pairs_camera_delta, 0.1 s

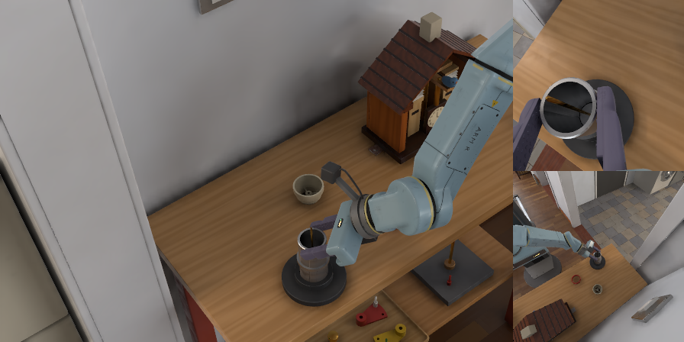R 101 95 1236, -73 25 64, 32 -71 63, 48. Camera 1080, -9 -68 -72

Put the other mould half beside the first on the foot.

position x=+0 y=+2 z=+2 rotation rx=+0.0 ry=+0.3 rz=-0.3 grip=-3
